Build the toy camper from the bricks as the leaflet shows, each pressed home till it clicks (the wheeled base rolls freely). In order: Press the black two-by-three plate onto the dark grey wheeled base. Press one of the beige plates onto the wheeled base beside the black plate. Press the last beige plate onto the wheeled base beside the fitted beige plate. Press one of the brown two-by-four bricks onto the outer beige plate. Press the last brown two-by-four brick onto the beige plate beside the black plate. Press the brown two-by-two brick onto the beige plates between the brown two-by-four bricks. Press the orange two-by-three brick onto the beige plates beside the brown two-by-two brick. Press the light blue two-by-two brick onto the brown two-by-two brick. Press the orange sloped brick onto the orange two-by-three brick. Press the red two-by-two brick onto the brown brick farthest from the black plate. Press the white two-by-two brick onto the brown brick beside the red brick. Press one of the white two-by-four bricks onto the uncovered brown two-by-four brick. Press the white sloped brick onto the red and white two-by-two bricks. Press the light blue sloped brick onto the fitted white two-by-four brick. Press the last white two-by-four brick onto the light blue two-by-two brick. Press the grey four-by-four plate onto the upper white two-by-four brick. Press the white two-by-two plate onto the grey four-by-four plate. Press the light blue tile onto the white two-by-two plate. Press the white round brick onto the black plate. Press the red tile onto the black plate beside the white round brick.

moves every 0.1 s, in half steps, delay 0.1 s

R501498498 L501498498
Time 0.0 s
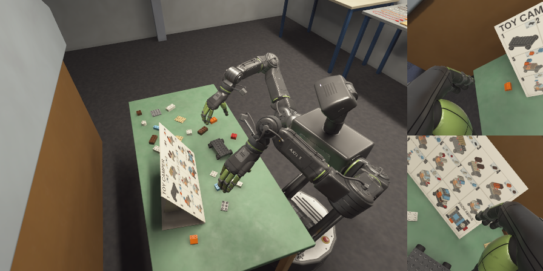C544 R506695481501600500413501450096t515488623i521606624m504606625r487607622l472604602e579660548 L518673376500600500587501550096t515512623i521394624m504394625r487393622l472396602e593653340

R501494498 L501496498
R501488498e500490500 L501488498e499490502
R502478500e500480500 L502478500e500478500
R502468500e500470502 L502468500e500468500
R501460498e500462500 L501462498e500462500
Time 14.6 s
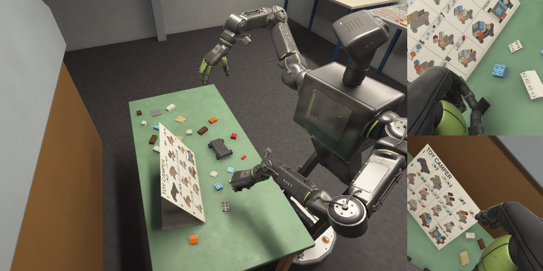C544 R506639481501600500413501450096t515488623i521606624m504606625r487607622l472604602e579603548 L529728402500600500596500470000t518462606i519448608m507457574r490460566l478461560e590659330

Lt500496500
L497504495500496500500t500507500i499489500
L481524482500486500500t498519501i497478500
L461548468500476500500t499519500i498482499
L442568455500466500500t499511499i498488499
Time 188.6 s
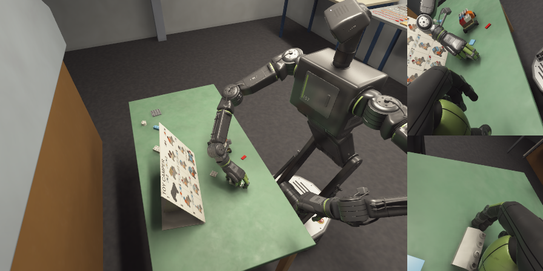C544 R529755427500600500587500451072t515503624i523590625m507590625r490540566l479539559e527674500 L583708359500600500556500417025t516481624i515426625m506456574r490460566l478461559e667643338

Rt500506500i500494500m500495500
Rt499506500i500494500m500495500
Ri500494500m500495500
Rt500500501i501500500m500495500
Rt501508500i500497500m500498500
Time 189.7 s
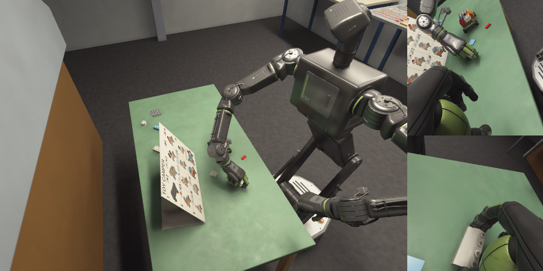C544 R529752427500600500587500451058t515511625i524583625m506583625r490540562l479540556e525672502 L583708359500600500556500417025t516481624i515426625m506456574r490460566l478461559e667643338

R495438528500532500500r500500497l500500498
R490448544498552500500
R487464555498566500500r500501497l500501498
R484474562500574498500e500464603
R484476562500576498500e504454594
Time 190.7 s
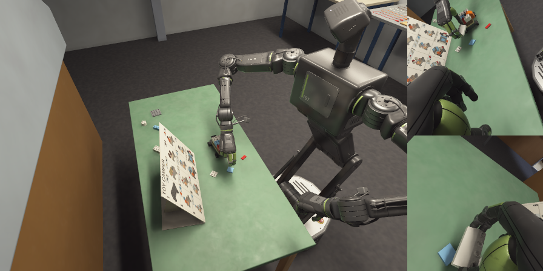C544 R522733452500600500493500400057t515511625i524583625m507583625r490542556l478542551e529658549 L583708359500600501556500417025t516481624i515426625m506456574r490460566l478461559e667643338

R482478560500576500500
R482478560500576500500
R484476560500576500500
R485478557500576500500
R485486555500572500500
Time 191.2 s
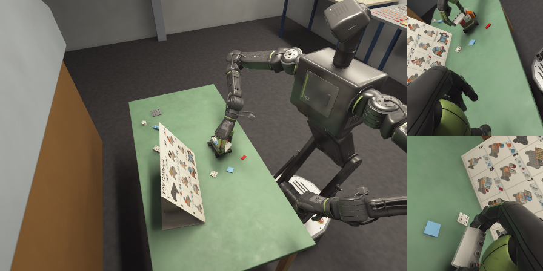C544 R517727470501600500425500434057t515511625i524583625m507583625r490542556l478542551e538660562 L583708359500600500556500417025t516481624i515426625m506456574r490460566l478461559e667643338

R487496546500560500500
R493518529500536500500
R498532511502514500500e496512491
R501522504502504500500
hold
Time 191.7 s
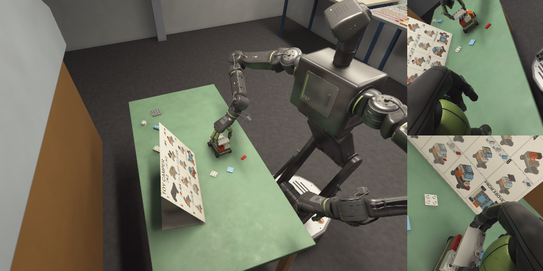C544 R514731476500600500409500459057t515511625i524583625m507583625r490542556l478542551e539662562 L583708359500600500556500417025t516481624i515426625m506456574r490460566l478461559e667643338

hold
R502500501
hold
R502502501
R505510503502502500500
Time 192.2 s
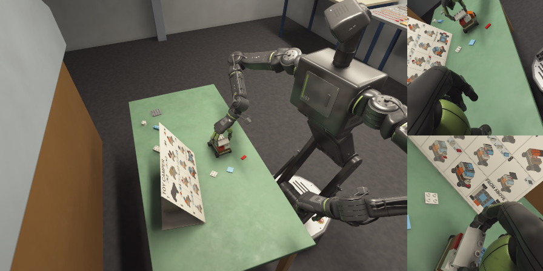C544 R515731477500600500409500459057t515511625i524583625m507583625r490542556l478542551e539662562 L583708359500600500556500417025t516481624i515426625m506456574r490460566l478461559e667643338

R507516504504502499500
R505514503
R502508501
R500504502
R500504502
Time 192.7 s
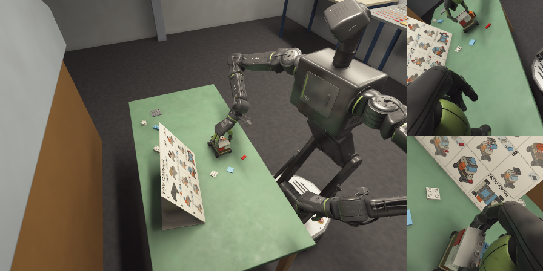C544 R515735477501600502408501460057t515511625i524583625m507583625r490542556l478542551e539664561 L583708359500600500556500417025t516481624i515426625m506456574r490460566l478461559e667643338

hold
R502500501
hold
hold
hold
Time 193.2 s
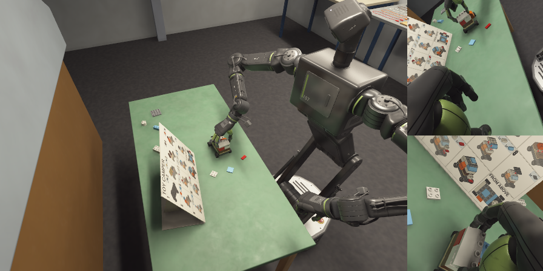C544 R515735477501600502408501460057t515511625i524583625m507583625r490542556l478542551e539664561 L583708359500600500556500417025t516481624i515426625m506456574r490460566l478461559e667643338

R504512499509500504500
R503522497516500506500
R504528499515502504500
R502532501509502502500t504536492i498481498r500501500
R501530506500500498500t503537492
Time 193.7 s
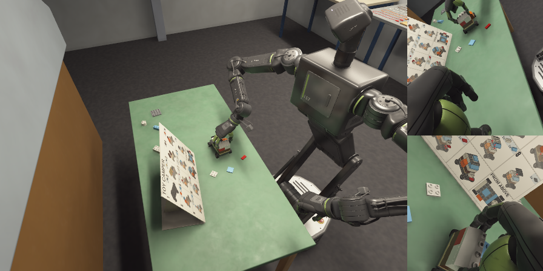C544 R516738476497599510408501461057t514510624i523583625m507583625r490543556l478542551e537668556 L584708359500600500556501417025t516481624i515426625m506456574r490460566l478461559e667643338

R500524508495500495500
R498516511495500495500
R500514508495500497500
R501502506
R501492506501500498500
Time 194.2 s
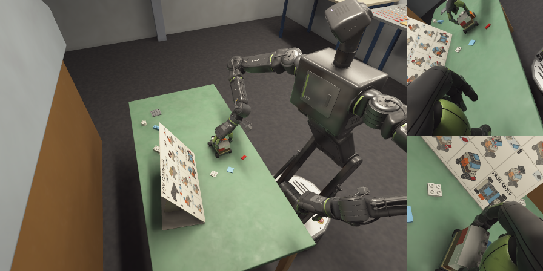C544 R515738477498600505408501460057t514511624i523583625m507583625r490543556l478542551e538667558 L584708359500600500556500417025t516481624i515426625m506456574r490460566l478461559e667643338

R501490504
hold
hold
hold
hold
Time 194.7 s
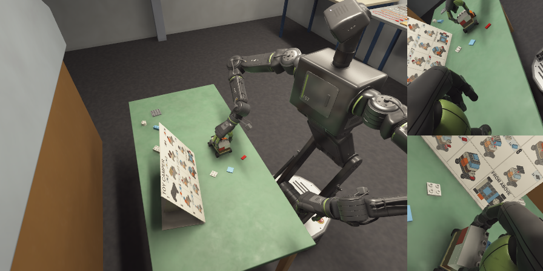C544 R515737477499600506408502460057t514510625i523583625m507583625r490543556l478542551e538667559 L583708359500600500556500417025t516481624i515426625m506456574r490460566l478461559e667643338

hold
hold
hold
hold
hold
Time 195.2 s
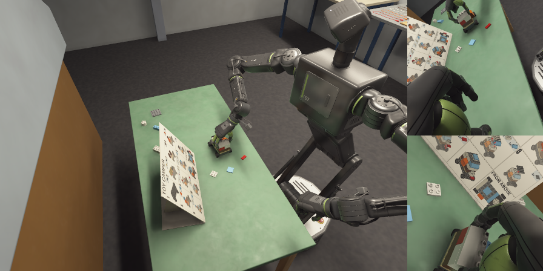C544 R515737477499600506408502460057t514510625i523583625m507583625r490543556l478542551e538667559 L583708359500600500556500417025t516481624i515426625m506456574r490460566l478461559e667643338

hold
hold
R502502501t503533494i499483498m499484497
R502504501t501515499i500492500m500493499
Rt500499500i500501500m500501500
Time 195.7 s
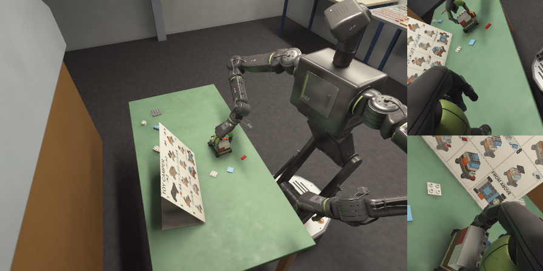C544 R515737477499600506408502460059t514509625i523583626m507583625r490543556l478542551e538667558 L583708359500600500556500417025t516481624i515426625m506456574r490460566l478461559e667643338

Rt500498500i500503500m500503500
Rt500497500i500505500m500505500
R500494502t500491499i500509500m500509500r500499502l500499501
R499472502t501493499i500505500m500505500r500500504l501498505
R490448509t501497500r500499503l500499503
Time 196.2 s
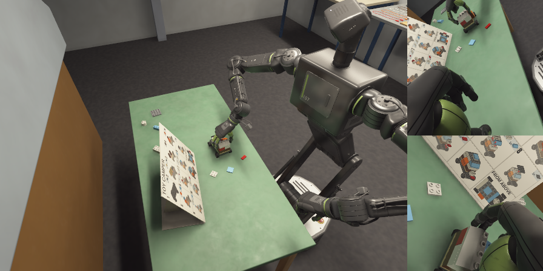C544 R515734477499600506408502460076t515501624i523591626m507592625r490542559l478540554e538666559 L583708359500600500556500417025t516481624i515426625m506456574r490460566l478461559e667643338

R460450528498500500500t501501500r500498506l501498504
R428466551496500499500l501498503e516448539
R407478566496500499500r500499505
R398484572496500499500t500501500r500500502l500500502
R398488572494500499500r500500502
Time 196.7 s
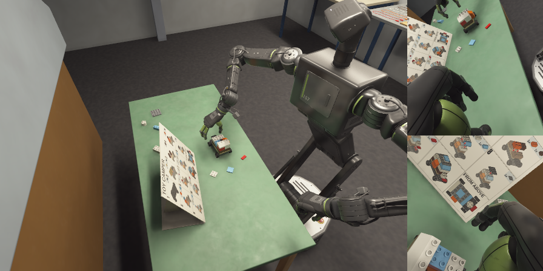C544 R493727492500600503408502460074t515502624i523591625m507591625r490540565l479538558e542654568 L583708359500600500556500417025t516481624i515426625m506456574r490460566l478461559e667643338

R403488567494500501500
R423490554496500501500l500501501
R447492538496500501500
R474494521
R494496508
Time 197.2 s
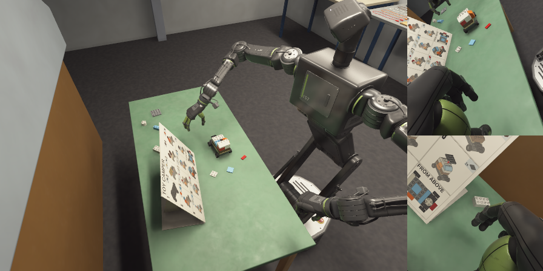C544 R477725502500600499408500460074t515503624i523591626m507591625r490540566l478539560e544652570 L583708359500600500556500417025t516481624i515426625m506456574r490460566l478461559e667643338

hold
hold
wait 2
R504500499
R503500497
hold
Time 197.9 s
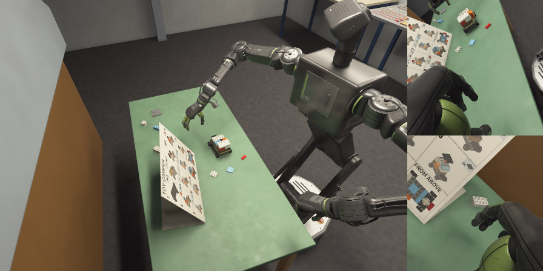C544 R477725502500600500408500460074t515503624i523591625m507591625r490540566l478539560e544652570 L583708359500600500556500417025t516481624i515426625m506456574r490460566l478461559e667643338

hold
hold
B500498502
B500492506
B501484512
B502475519
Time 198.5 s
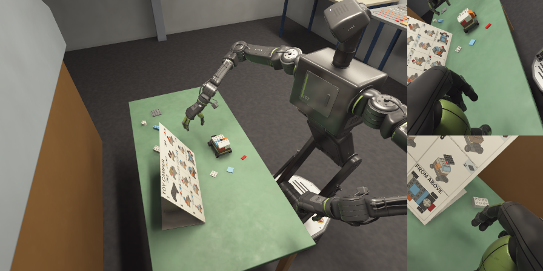C544 R475725501500600500409500458074t515503624i523591625m507591625r490540566l478539560e540652571 L584708360500600501558501418025t516481624i515426625m506456574r490460566l478461559e667643342

B503467525
B503460531
B504453536
B505448540
B505444543
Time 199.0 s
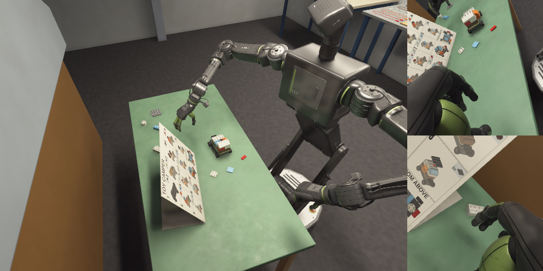C544 R461725502500600500414500449074t515503624i523591626m507591625r490540566l478539560e515652579 L584708373500600500566500425025t516481624i515426625m506456574r490460566l478461559e670643366

B506441546
B506438548
B506437548
B506438548
B506440547
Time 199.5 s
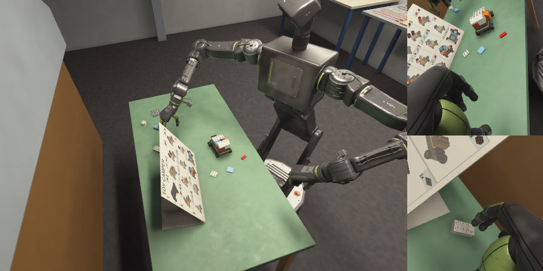C544 R437725498500600499426500433074t515503624i523591625m507591625r490540566l478539560e478652583 L582708396500600500580500439025t516481624i515426625m506456574r490460566l478461559e668643403

B506442545
B505445542
B504450539
B504456534
B503463528
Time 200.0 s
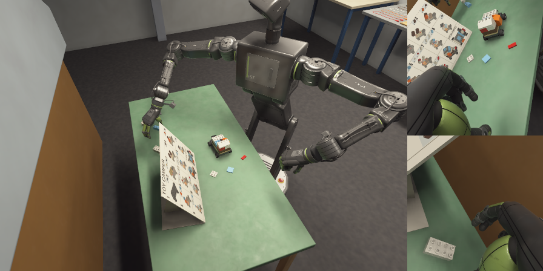C544 R419726492500600499436500423074t515503624i523591626m507591625r490540566l478539560e445652582 L578707412500600500587500451025t516481624i515426625m506456574r490460566l478461559e661643433

B502471523
B502479517
B501487510
hold
hold
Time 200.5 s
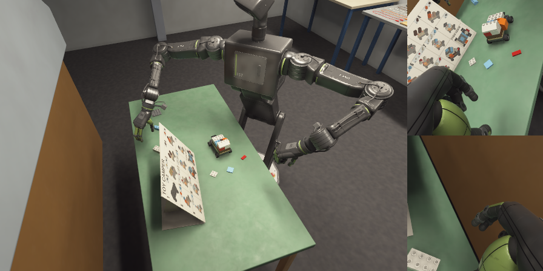C544 R411726488500600500441500419074t515503624i523591625m507591625r490540566l478539560e434652580 L575708419500600500590500457025t516481624i515426625m506456574r490460566l478461559e658643443

R500496500500498500500
R480498501500482500500
R457500502500468500500
R452502506500460500500
R455502509500458500500
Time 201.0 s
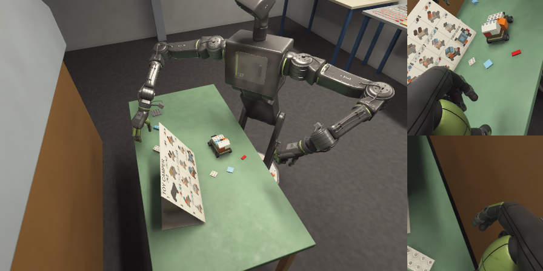C544 R405726488501600500459500409074t515503624i523591626m507591625r490540566l478539560e434651579 L575708419500600500590500457025t516481624i515426625m506456574r490460566l478461559e658643443

R457500510500456502500
R465502515500452502500
R472508521500448500500
R476510528500444500500
R488516542498438500500
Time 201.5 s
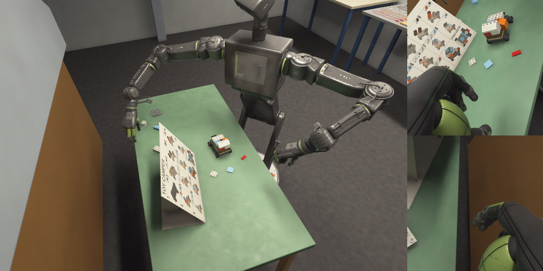C544 R395727492501600501498501400074t515503624i523591626m507591625r490540566l478539560e433655574 L575708419500600500590500457025t516481624i515426625m506456574r490460566l478461559e658643443

R502522557498430500500
R519530571500426502500
R536534582500428502500
R548536589500432502500
R560536593500436500500
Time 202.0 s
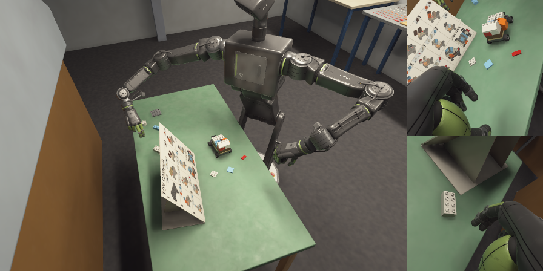C544 R399735510500600499558500419074t515503624i523591625m507591625r490540566l478539560e435660574 L575708419500600500590500457025t516481624i515426625m506456574r490460566l478461559e658643443

R565536589502442500500
R564534583502450501500
R553528567502462500500
R540518546502476500500
R522508523500488500500
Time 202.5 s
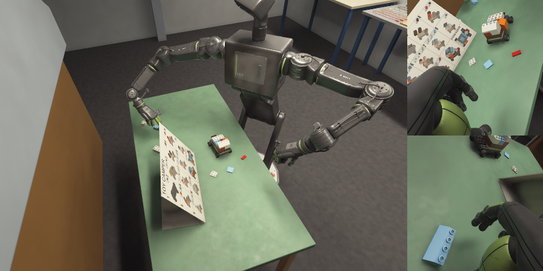C544 R415744532500600500589500454074t515503624i523591625m507591625r490540566l478539560e437658584 L575708419500600500590500457025t516481624i515426625m506456574r490460566l478461559e658643443

R506502509500496500500
hold
R502498500
R502500501
R505518511
